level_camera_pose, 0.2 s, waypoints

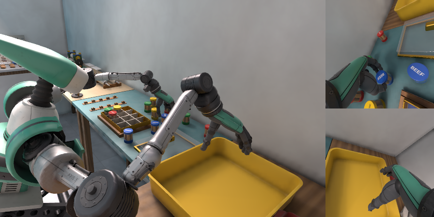R 194 352 551, 0 100 0, 100 0 8, 96, tips 15 -12 123, 21 106 124, 4 106 125, -13 107 122, -28 104 102. L 34 485 1043, 0 100 2, -99 -1 12, 39, tips 15 -18 124, 24 -73 125, 6 -71 126, -10 -40 66, -21 -39 60. Base. Camera 541, 2 39 92, 100 -4 0
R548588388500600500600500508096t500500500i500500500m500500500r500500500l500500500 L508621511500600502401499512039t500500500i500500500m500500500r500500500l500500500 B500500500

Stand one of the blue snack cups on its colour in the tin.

L509620511500600502401499512022t501490499i500504500m500503499r500500497l500500497
